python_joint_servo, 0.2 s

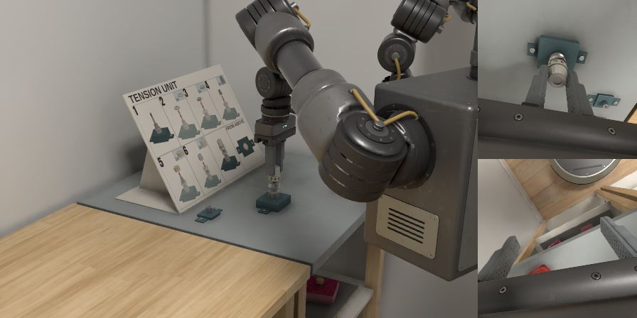R joints 125 16 -93 139 -69 35 -148, 306 -125 191, -10 -10 -99, -10 99 -9, 110. L joints 116 -12 -134 72 -48 39 -162, 583 -8 95, 0 0 -100, -34 94 0, 25. Torso joints 686. Camera -559 951 637, 76 -57 -33, -60 -80 1
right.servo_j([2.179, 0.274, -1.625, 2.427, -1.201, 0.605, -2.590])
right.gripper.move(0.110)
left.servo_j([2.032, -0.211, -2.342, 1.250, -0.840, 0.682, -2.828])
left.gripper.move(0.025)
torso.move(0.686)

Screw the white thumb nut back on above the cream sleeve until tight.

right.servo_j([2.179, 0.275, -1.625, 2.427, -1.202, 0.605, -2.591])
left.servo_j([2.031, -0.214, -2.345, 1.245, -0.838, 0.686, -2.836])
left.gripper.move(0.046)
